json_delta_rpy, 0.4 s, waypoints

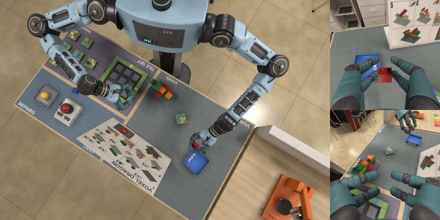R 354 -91 205, -1 76 -64, 100 1 0, 20, tips 19 -18 109, 19 18 109, -19 18 109, -19 -18 109. L 521 261 124, 63 -44 -64, -57 -82 -1, 21, tips 19 19 131, 19 -19 131, -19 -21 131, -19 22 131. Base. Camera 510 110 1115, -15 -4 -99, -20 98 -1

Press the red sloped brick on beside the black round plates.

{"right": {"position": {"x": 0.1, "y": -0.3, "z": 0.0}, "thumb": {"thumb_x": 0.0, "thumb_y": -0.7, "thumb_z": -0.1}, "index": {"index_x": 0.0, "index_y": 0.7, "index_z": 0.0}, "middle": {"middle_x": 0.0, "middle_y": 0.3, "middle_z": 0.1}, "ring": {"ring_x": 0.0, "ring_y": 0.0, "ring_z": 0.1}}, "left": {"position": {"x": -75.4, "y": -66.9, "z": 9.0}, "rotation": {"roll": -0.4, "pitch": 0.2, "yaw": -21.7}, "grip": 0.20, "thumb": {"thumb_x": 0.0, "thumb_y": 0.6, "thumb_z": -0.3}, "index": {"index_x": 0.0, "index_y": -0.5, "index_z": -0.3}, "middle": {"middle_x": 0.0, "middle_y": 13.5, "middle_z": -4.0}, "ring": {"ring_x": 0.0, "ring_y": -14.5, "ring_z": -4.5}}, "base": {"forward": 0.0, "left": 0.1, "turn_left": 0.0}}
